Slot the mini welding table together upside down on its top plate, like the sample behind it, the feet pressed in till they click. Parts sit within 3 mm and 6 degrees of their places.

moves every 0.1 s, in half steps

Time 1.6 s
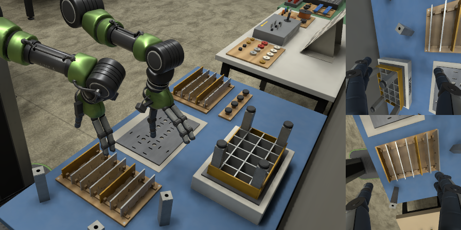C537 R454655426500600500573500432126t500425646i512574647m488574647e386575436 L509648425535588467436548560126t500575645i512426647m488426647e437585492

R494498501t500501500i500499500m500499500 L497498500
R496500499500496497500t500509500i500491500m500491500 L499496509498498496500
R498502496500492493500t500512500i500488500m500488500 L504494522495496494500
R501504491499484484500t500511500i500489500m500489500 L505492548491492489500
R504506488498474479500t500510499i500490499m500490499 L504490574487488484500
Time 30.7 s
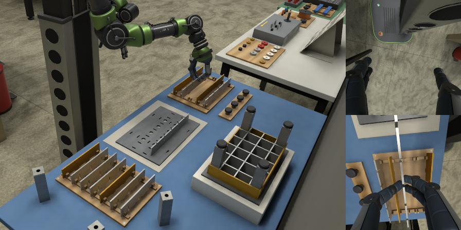C537 R542676556499600501417498556000t500492644i512507646m488507646e451619526 L440686629491599504410490543126t500575645i512426647m488426647e396581642

R422498371
R422498371502500504500
R423498373502500504500
R423498373
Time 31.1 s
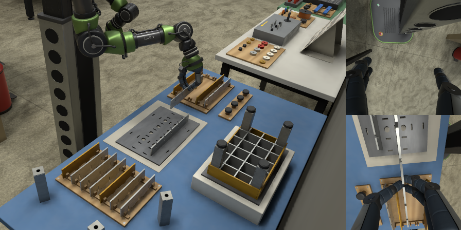C537 R530676535497600503417495555000t500492644i512507646m488507646e435622516 L440686629491599504410490543126t500575645i512426647m488426647e396581642

R423498373500500503500
R423498373500500503500
R423498373501500506500
R423498373
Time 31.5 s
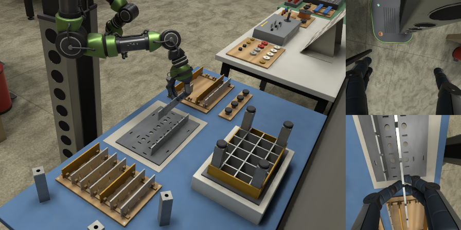C537 R518676515495600504417493555000t500492644i512507646m488507646e420622513 L440686629491599504410490543126t500575645i512426647m488426647e396581642

R429506379502498504500
R435518388
R449538413
R468556445499500502500
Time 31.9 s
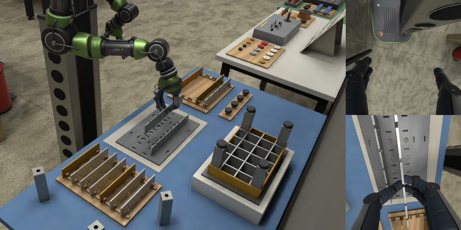C537 R507679496493600506416491554000t500492644i512507646m488507646e411621516 L440686629491599504410490543126t500575645i512426647m488426647e396581642

R484566474
R496564492
R498550499
hold
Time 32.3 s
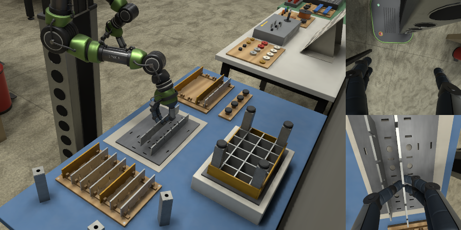C537 R505689493492600505417491554000t500492644i512507646m488507646e411621517 L440686629491599504410490543126t500575645i512426647m488426647e396581642

R499512502
hold
hold
hold
R499504502
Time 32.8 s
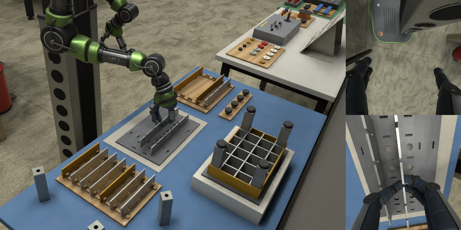C537 R505691493492600505417491554000t500492644i512507646m488507646e411621517 L440686629491599504410490543126t500575645i512426647m488426647e396581642

R497508505498502499500
R497510505
R498508503
R500504500
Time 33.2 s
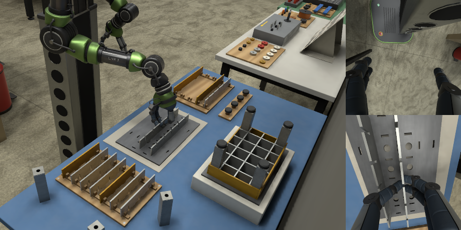C537 R504692494493600504417492555000t500492644i512507646m488507646e410621517 L440686629491599504410490543126t500575645i512426647m488426647e396581642

R504502498
R505500496t500522488i500479489
R509498494
R509498494
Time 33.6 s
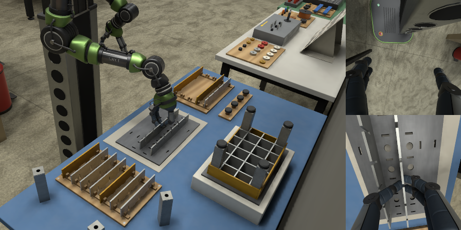C537 R505693494493600505417491555000t500492644i512507646m488507646e411621517 L440686629491599504410490543126t500575645i512426647m488426647e396581642

R509498494
R504498498
R500500500
R496502502
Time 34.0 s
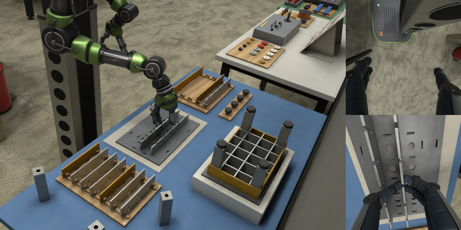C537 R505693493493600505417491555000t500492644i512506646m488507646e412621517 L440686629491599504410490543126t500575645i512426647m488426647e396581642

R495502504
R496502502
hold
hold
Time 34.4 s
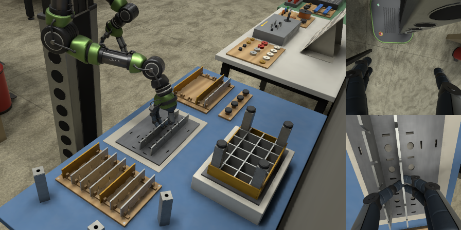C537 R505693493493600504417492555000t500492644i512506646m488506646e411621517 L440686629491599504410490543126t500575645i512426647m488426647e396581642

R500502500t500517491i500484492m500484492
R500504500t500506498i500494498m500494498
Rt500499500i500501500m500501500
R500500500t500498500i500502500m500502500
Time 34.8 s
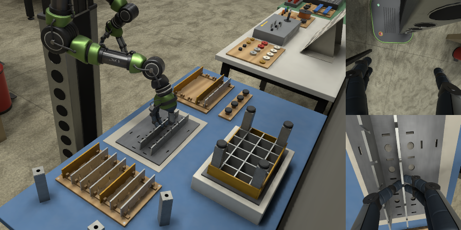C537 R505694493493600504417492555001t500490644i512508647m488508646e411621517 L440686629491599504410490543126t500575645i512426647m488426647e396581642

R499492502t500497500i500503500m500503500
R500480500t500496500i500504500m500504500
R502450501t500494500i500506500m500506500
R509428509t500496501
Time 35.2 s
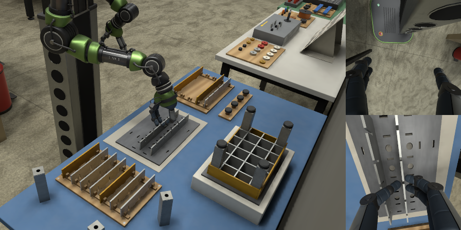C537 R505689494493600504417492555010t500485644i512512646m488513646e411621517 L440686629491599504410490543126t500575645i512426647m488426647e396581642

R530428534
R558446563500500500500
R581470589500500497500
R595486601
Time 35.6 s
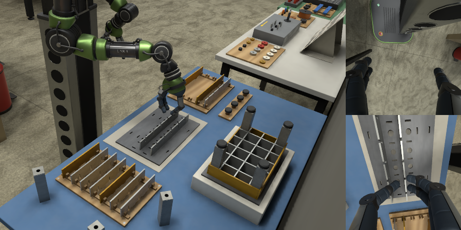C537 R514681503494600504417493555014t500484645i512515647m488515646e415622514 L440686629491599504410490543126t500575645i512426647m488426647e396581642

R599494606498500496500
R600498607
R599498609
R599498609500500497500
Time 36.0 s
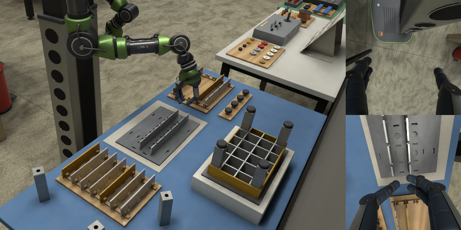C537 R530681521495600503417494555014t500484645i512515647m488515646e431622514 L440686629491599504410490543126t500575645i512426647m488426647e396581642

R599498609498500496500
R599498609
R599498609498500496500
R599498609
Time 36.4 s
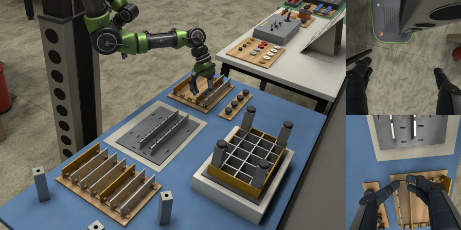C537 R546681538497600501417497555014t500484645i512515647m488515646e449620520 L440686629491599504410490543126t500575645i512426647m488426647e396581642

R598498608499500494500
R598498608
R598500608499502494500
R594504603
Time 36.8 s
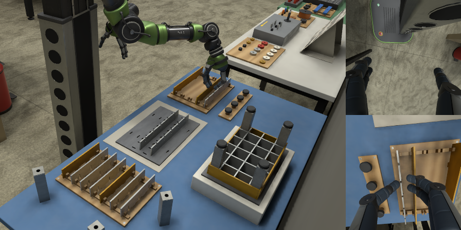C537 R562681556499600500417499556014t500484645i512515647m488515646e468612530 L440686629491599504410490543126t500575645i512426647m488426647e396581642

R576524583
R552544558500500497500
R527558531
R508556513
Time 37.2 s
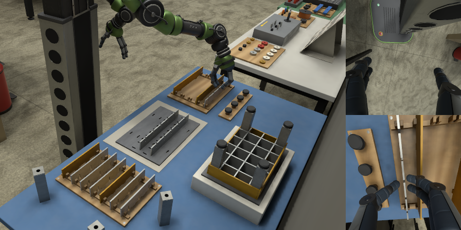C537 R571688565500600499417500556014t500484645i512515647m488515646e484599540 L440686629491599504410490543126t500575645i512426647m488426647e396581642

R499540502
hold
hold
hold
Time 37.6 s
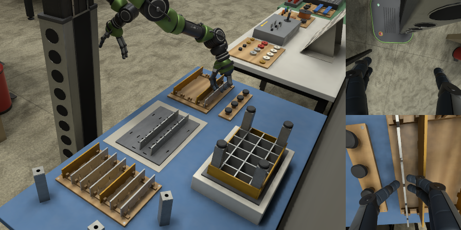C537 R571692565500600500417500556014t500484645i512515647m488515646e488594543 L440686629491599504410490543126t500575645i512426647m488426647e396581642

hold
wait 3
R497498498
hold
R497498498
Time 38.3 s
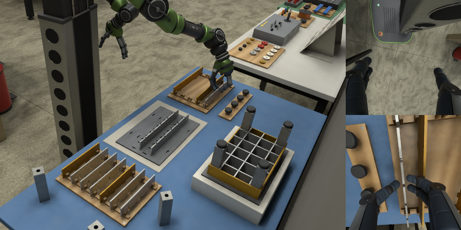C537 R571692565500600500417500556014t500484645i512515647m488515646e488595542 L440686629491599504410490543126t500575645i512426647m488426647e396581642

hold
hold
hold
Rt500505500i500495500m500496500
hold
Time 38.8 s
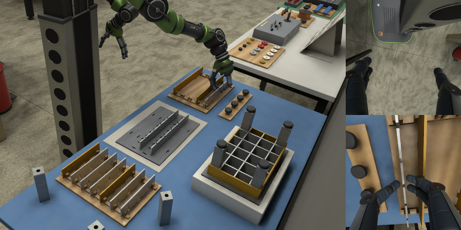C537 R571692565500600500417500556010t500486645i512513647m488514646e488595542 L440686629491599504410490543126t500575645i512426647m488426647e396581642

Rt500505500i500495500m500495500
Rt500505500i500495500m500495500
Rt500505500i500495500m500495500
Rt500505500i500495500m500495500
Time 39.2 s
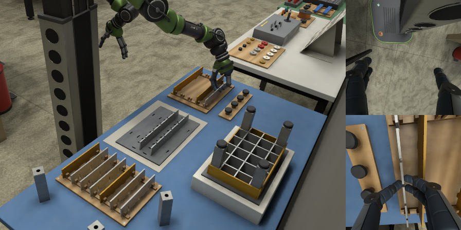C537 R571692565500600500417500556001t500491646i512509647m488509647e488595542 L440686629491599504410490543126t500575645i512426647m488426647e396581642

Rt500504498i500496498m500497499
Rt500515492i500488494m500489495
Rt500524485i500481489m500482490
Rt500526483i500478488m500479488
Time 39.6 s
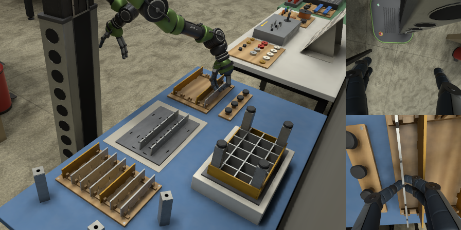C537 R571692565500600500417500556000t500493645i512508646m488508646e488595542 L440686629491599504410490543126t500575645i512426647m488426647e396581642

Rt500525484
hold
Rt500524485
hold
R500480497
R500450497
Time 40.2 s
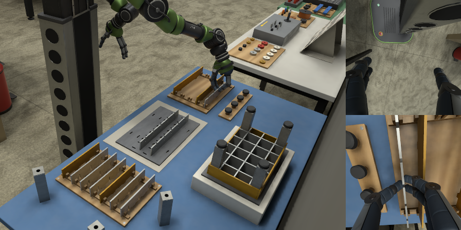C537 R571692565500600500417500556000t500493644i512508646m488508646e487595542 L440686629491599504410490543126t500575645i512426647m488426647e396581642

R495424494
R485408487
R462420471502500501500
R433446446
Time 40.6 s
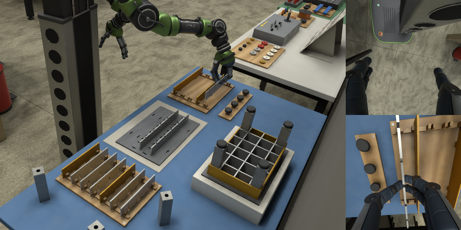C537 R569679564500600500417500556000t500493644i512508646m488508646e478604538 L440686629491599504410490543126t500575645i512426647m488426647e396581642

R409474424502498504500
R396490412
R391494408502498504500
R391496408502500504500
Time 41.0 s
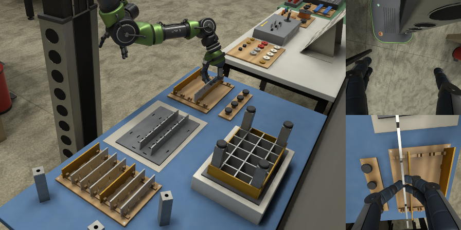C537 R554676551499600501417498555000t500493644i512508646m488507646e461615527 L440686629491599504410490543126t500575645i512426647m488426647e396581642

R392498407502500504500
R392498407502500504500
R392500407502500504500
R391498408
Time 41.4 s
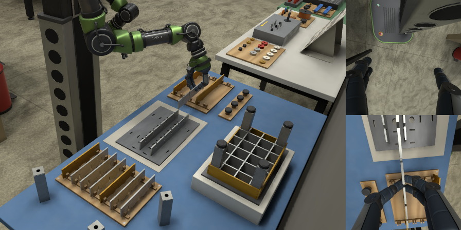C537 R537676536497600503417496555000t500493644i512508646m488508646e442621518 L440686629491599504410490543126t500575645i512426647m488426647e396581642

R392498410502500504500
R392498410
R392498410502498504500
R392500410
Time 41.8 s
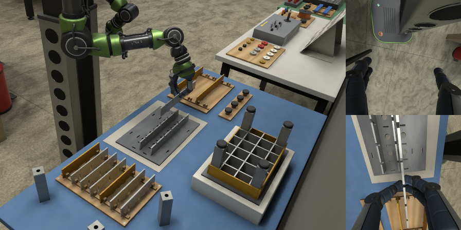C537 R520676522495600504417494555000t500493644i512508646m488507646e423622513 L440686629491599504410490543126t500575645i512426647m488426647e396581642

R392498410502500504500
R391500408
R399508414502500504500
R411524425
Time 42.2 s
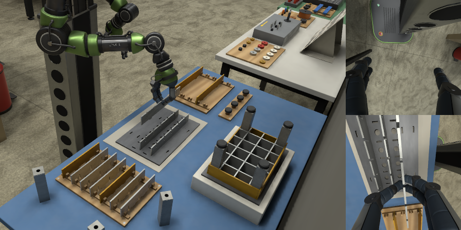C537 R502677507494600505417492555000t500493644i512508646m488508646e405620514 L440686629491599504410490543126t500575645i512426647m488426647e396581642

R436542445
R461558468499500502500
R485564487
R495562497
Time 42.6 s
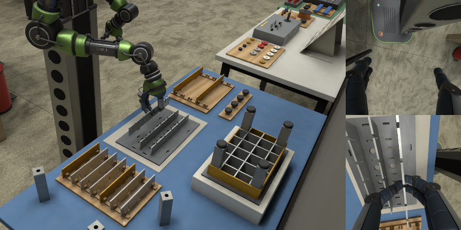C537 R494685500493600506417491555000t500493644i512508646m488508646e399618517 L440686629491599504410490543126t500575645i512426647m488426647e396581642

R501546498
R501526498
Rt500523486i500478488m500479489
hold
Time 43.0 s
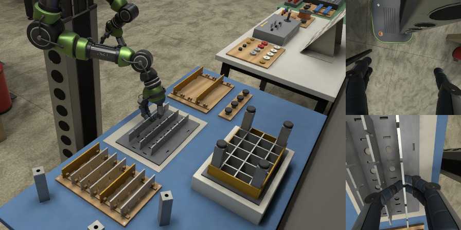C537 R494691500493600505417491555000t500493644i512508646m488507646e400618517 L440686629491599504410490543126t500575645i512426647m488426647e396581642

hold
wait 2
R502500501
R503500502
hold
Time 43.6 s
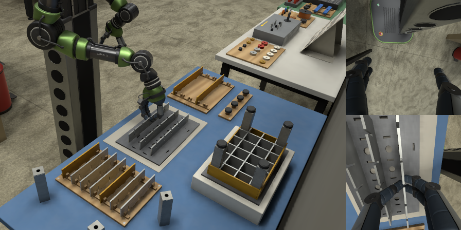C537 R494691500493600505417491555000t500493644i512508646m488507646e400618517 L440686629491599504410490543126t500575645i512426647m488426647e396581642

hold
hold
R498502503
R497506505497498500500
R497510505
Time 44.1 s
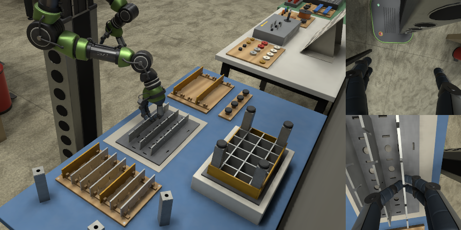C537 R494692500492600505417491554000t500493644i512508646m488507646e400618517 L440686629491599504410490543126t500575645i512426647m488426647e396581642

R498508503
R500504500
R504502498
R508502496
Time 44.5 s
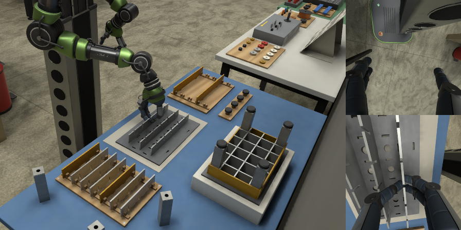C537 R494693501492600504416491554000t500493644i512508646m488507646e400618516 L440686629491599504410490543126t500575645i512426647m488426647e396581642

R509502494
R509500494
R509500494
R507498497
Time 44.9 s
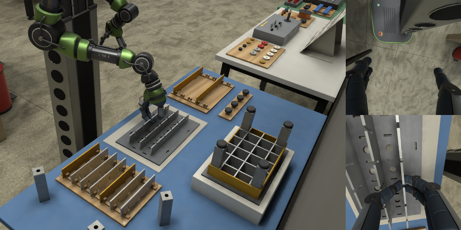C537 R495693500492600504416491554000t500493644i512508646m488507646e401618517 L440686629491599504410490543126t500575645i512426647m488426647e396581642

R502500501
R498502503
R495502504
hold
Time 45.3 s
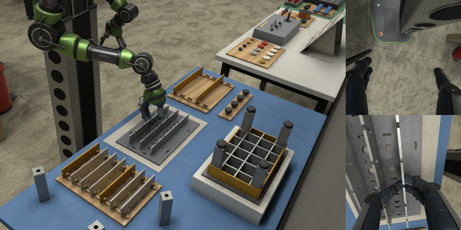C537 R495694500492600504416491554000t500493644i512508646m488507646e401618517 L440686629491599504410490543126t500575645i512426647m488426647e396581642

hold
hold
R500502500t500518491i500482491m500483492
R500504500t500506498i500494498m500494498
Rt500499500i500501500m500501500
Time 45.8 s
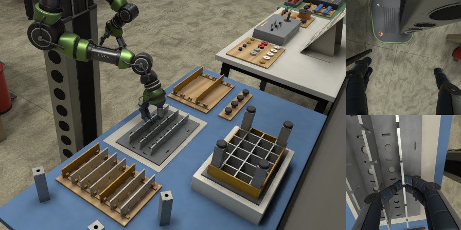C537 R495694500492600504416491554000t500493645i512508646m488508646e400618516 L440686629491599504410490543126t500575645i512426647m488426647e396581642

R500500500t500498500i500502500m500502500
R500492500t500497499i500503499m500503499
R500482500t500496500i500504500m500504500
R500460500t500494500i500505500m500505500
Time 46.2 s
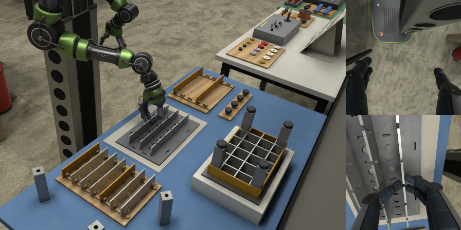C537 R494693500492600504416491554005t500489644i512511646m488511646e400618517 L440686629491599504410490543126t500575645i512426647m488426647e396581642

R500444500
R500428500t500497501
R500424500t500498501
R500434500
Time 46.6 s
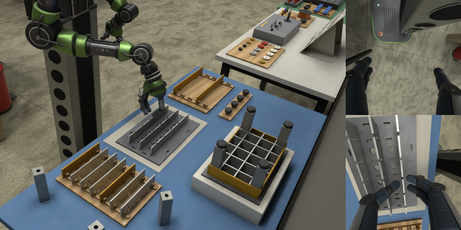C537 R494683500493600504416492554014t500484645i512515647m488515646e399618517 L440686629491599504410490543126t500575645i512426647m488426647e396581642

R503450500
R503472500
hold
hold
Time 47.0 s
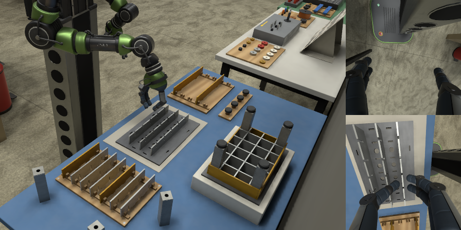C537 R495677500493600504416492554014t500484646i512515647m488515646e398618517 L440686629491599504410490543126t500575645i512426647m488426647e396581642

hold
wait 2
R503500495500502497500
R507498490499508494500
R512498479497514490500
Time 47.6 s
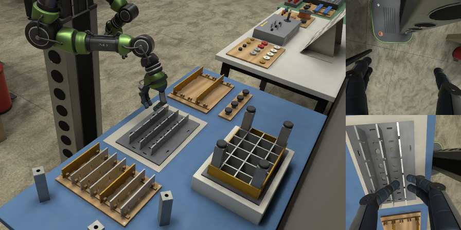C537 R495676500494600504417493556014t500484646i512515647m488515646e398618517 L440686629491599504410490543126t500575645i512426647m488426647e396581642

R518496471493518485500
R525494461492524480500
R531490453490528473500
R538486443489532468500
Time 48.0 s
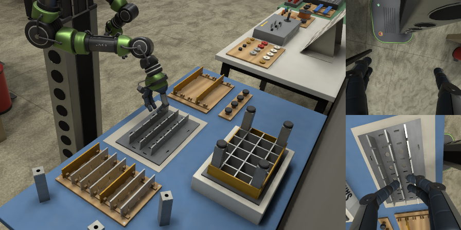C537 R499675493506600500425505566014t500484646i512515647m488515646e398617518 L440686629491599504410490543126t500575645i512426647m488426647e396581642

R542480437486534461500
R545474429484534457500
R547466426485534452500
R549458424485530448500
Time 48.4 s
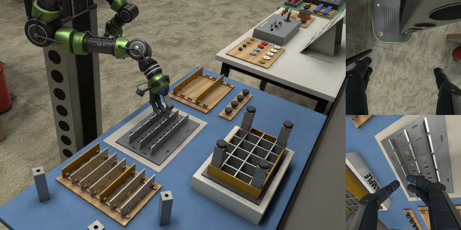C537 R507671482528595489443526578014t500484646i512515647m488515646e398617520 L440686629491599504410490543126t500575645i512426647m488426647e396581642

R549450427486526444500
R549444434485520441500
R548438443487514439500
R544436455489504439500
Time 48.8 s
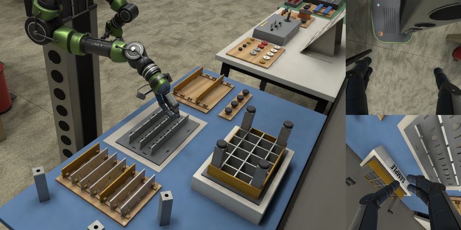C537 R516661471555580478464547581014t500484646i512515647m488515646e397617523 L440686629491599504410490543126t500575645i512426647m488426647e396581642

R541436470494496442500
R538442485498486447500
R535452503501478454500
R530464516504470463500
